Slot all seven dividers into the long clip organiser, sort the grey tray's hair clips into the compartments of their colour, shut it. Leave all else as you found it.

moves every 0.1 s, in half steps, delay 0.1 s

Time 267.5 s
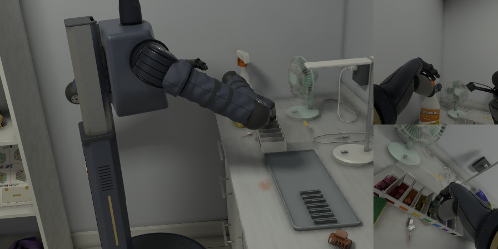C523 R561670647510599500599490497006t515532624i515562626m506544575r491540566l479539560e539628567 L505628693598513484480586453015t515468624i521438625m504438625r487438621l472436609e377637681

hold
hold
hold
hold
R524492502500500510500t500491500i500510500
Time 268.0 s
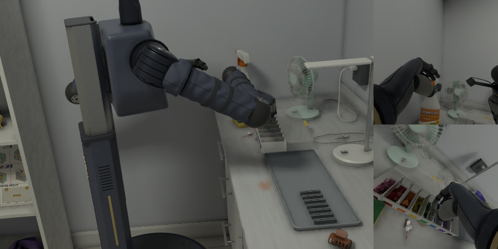C523 R561667647510599500599490497005t515532624i515561625m506544575r491540566l479539560e540627567 L505628693598513484480586453015t515468624i521438625m504438625r487438621l472436609e377637681

R550482503500500520500t500485500i500515500e514474498
R572478505500500528500e518466502
R582478505501500532500e518466510
R588484505501500534500t500498500e516464520
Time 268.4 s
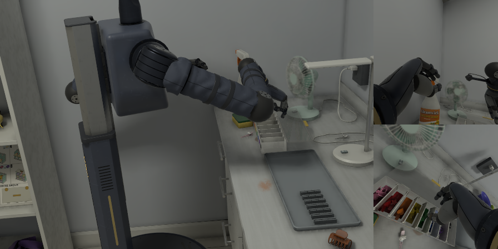C523 R572664648494600500600506497026t515518624i515575625m506544575r491540566l479539560e542622568 L505628693598513484480586453015t515468624i521438625m504438625r487438621l472436609e377637681

R588490507503500534500
R586500505503500532500
R580506505502500530500
R564508503500500524500
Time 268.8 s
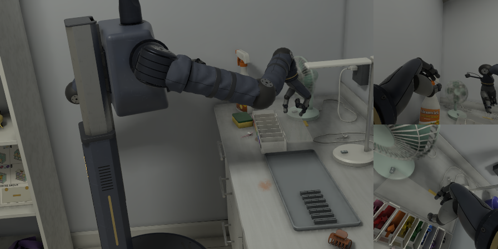C523 R589662649469595501595531498028t515517624i515576625m506544575r491540566l479539560e545615575 L505628693598513484480586453015t515468624i521438625m504438625r487438621l472436609e377637681

R546510503500500516500
R524506502
hold
hold
